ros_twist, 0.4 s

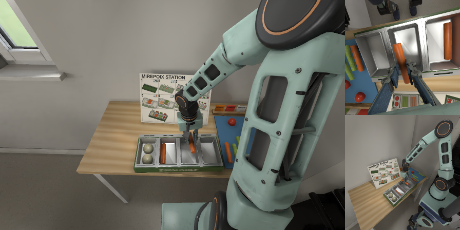R 382 40 980, 1 -14 -99, -7 99 -14, 20. Base. Camera -1 134 1580, 67 -1 -74, -1 -100 0

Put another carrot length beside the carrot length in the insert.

twist: {linear: {x: -0.049, y: 0.211, z: -0.022}, angular: {x: -0.04, y: 0.01, z: -0.13}}
gripper: {position: 0.015}
cmd_vel: {linear: {x: 0.000, y: 0.000}, angular: {z: 0.000}}
